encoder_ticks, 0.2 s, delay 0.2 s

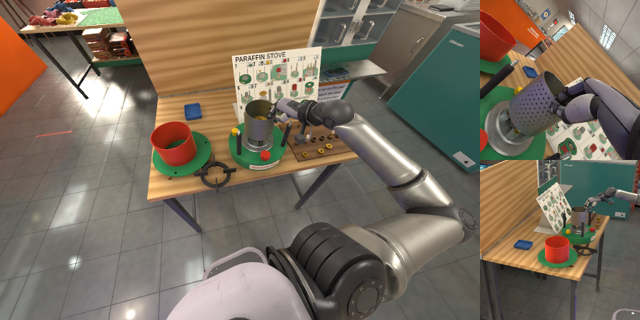R joints 137 106 58 125 -97 -45 6, 464 -291 195, 41 14 -90, 85 28 44, 0, tips 12 37 103, 20 44 105, 6 45 105, -8 36 47. Torso joints 707. Base. Head -22 55. Camera 117 -30 561, 53 -21 -82, -38 -93 0
3610,3252,2705,3474,944,1533,2114,0,12,37,103,20,44,105,6,45,105,-8,36,47,707,0,0,2048,1796,2675

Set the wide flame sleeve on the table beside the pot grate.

3685,3157,2797,3432,1106,1428,2092,0,21,78,68,13,19,89,2,20,86,-8,36,47,707,0,0,2048,1797,2674
